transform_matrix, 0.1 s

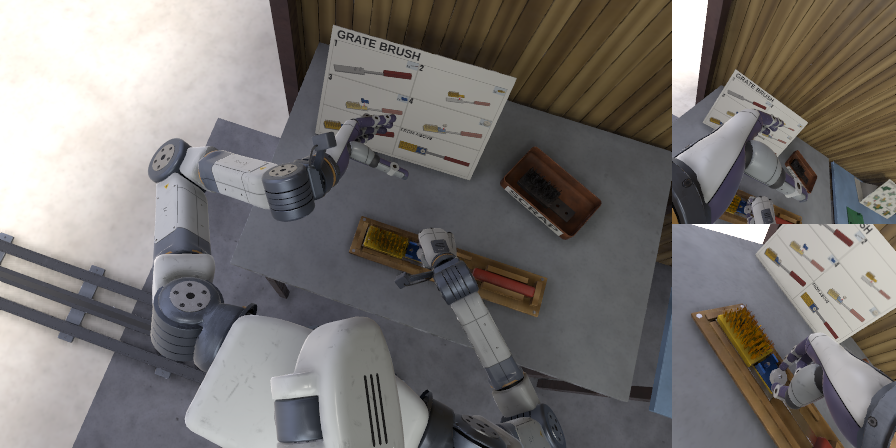R 434 -83 50, 0 1 -100, 85 53 0, 12, tips 15 28 124, 15 64 125, 6 44 63, -10 42 56, -22 42 51. L 477 62 451, 44 -83 -35, -80 -54 27, 96, tips 15 12 123, 21 -106 124, 4 -106 125, -13 -107 122, -28 -104 102. Base. Camera 104 0 1300, 23 10 -97, 44 -90 1
right matrix: -0.527 0.850 -0.004 0.434 0.850 0.527 0.008 -0.083 0.009 0.000 -1.000 0.050; gripper: 0.012; thumb: 0.015 0.028 0.124; index: 0.015 0.064 0.125; middle: 0.006 0.044 0.063; ring: -0.010 0.042 0.056; little: -0.022 0.042 0.051
left matrix: 0.416 -0.797 0.438 0.477 -0.160 -0.538 -0.828 0.062 0.895 0.274 -0.351 0.451; gripper: 0.096; thumb: 0.015 0.012 0.123; index: 0.021 -0.106 0.124; middle: 0.004 -0.106 0.125; ring: -0.013 -0.107 0.122; little: -0.028 -0.104 0.102
base: 0.000 0.000 0.000

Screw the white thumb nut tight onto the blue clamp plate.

right matrix: -0.035 0.999 0.001 0.434 0.999 0.035 0.000 -0.083 0.000 0.001 -1.000 0.050; gripper: 0.000; thumb: 0.016 0.041 0.120; index: 0.017 0.049 0.121; middle: 0.006 0.045 0.063; ring: -0.011 0.042 0.056; little: -0.021 0.042 0.051
left matrix: 0.416 -0.797 0.438 0.477 -0.160 -0.538 -0.827 0.062 0.895 0.274 -0.351 0.451
